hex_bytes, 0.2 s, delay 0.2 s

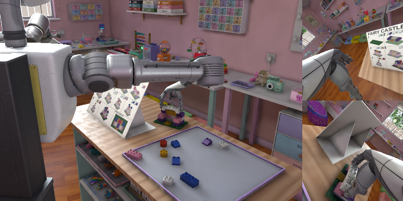R 106 532 1295, 0 100 -1, -87 0 49, 89, tips 10 -1 134, 26 104 136, 7 104 135, -12 46 60. L -463 319 1333, 0 100 0, -10 0 -99, 104, tips 9 10 133, 25 -112 135, 6 -113 135, -11 -113 131. Base. Camera 634, 0 36 93, 100 0 0

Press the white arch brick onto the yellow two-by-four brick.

7F481F8127F37FA82948A800800800800800800800800800800800800800800800800800800000800800800800800800800800800800800800800800800
